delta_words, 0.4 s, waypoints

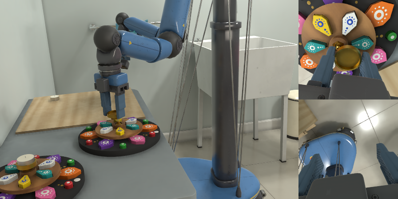R -152 328 1830, 0 100 0, 14 0 99, 94. L -127 327 940, 0 100 1, -81 -1 59, 44. Base. Camera 1207, -2 30 95, 100 6 0

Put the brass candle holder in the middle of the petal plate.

R right 0 L right 13 up 1 near 14 tipaway 0 close 9 B500500500
